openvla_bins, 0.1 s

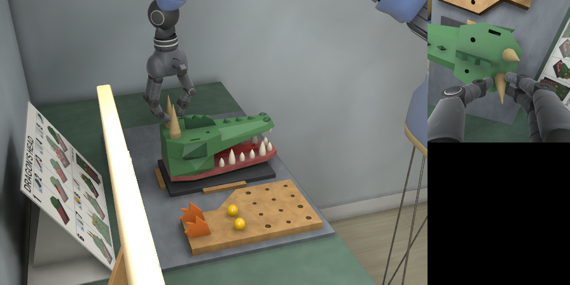R -113 -84 1389, 3 87 49, -87 27 -42, 23, tips 0 -23 177, 15 22 178, -15 22 178. Base. Camera 809, -3 -87 -49

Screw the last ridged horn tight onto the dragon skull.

127 128 128 127 96 110 37 128 128 128 128 128 128 128 128 128 128 128 128
